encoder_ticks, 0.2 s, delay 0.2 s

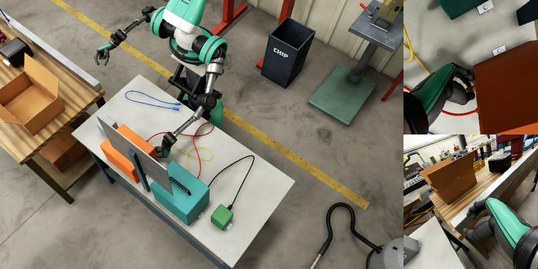R joints -38 49 43 137 32 -51 102, 443 -405 194, 71 41 -57, 50 -87 0, 32, tips 15 23 125, 24 70 125, 6 71 125, -10 40 66, -21 39 60. L joints 61 27 -31 48 58 -87 106, 655 253 59, 25 -80 -55, 7 -55 83, 13, tips 7 -32 124, 29 -56 125, 5 -63 127, -10 -43 56, -22 -42 51. Torso joints 290. Base. Camera 1187 1078 1936, -37 -32 -87, -63 77 -1
1616,2607,2533,3605,2412,1472,3213,32,15,23,125,24,70,125,6,71,125,-10,40,66,-21,39,60,2745,2354,1700,2597,2703,1062,3258,13,7,-32,124,29,-56,125,5,-63,127,-10,-43,56,-22,-42,51,290,0,0,2048

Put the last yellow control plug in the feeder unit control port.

1616,2607,2534,3605,2413,1472,3213,32,15,23,125,23,70,125,6,71,126,-10,40,66,-21,39,59,2745,2352,1699,2598,2705,1062,3256,29,12,-24,124,27,-70,125,6,-73,125,-10,-41,60,-22,-40,54,290,0,0,2048
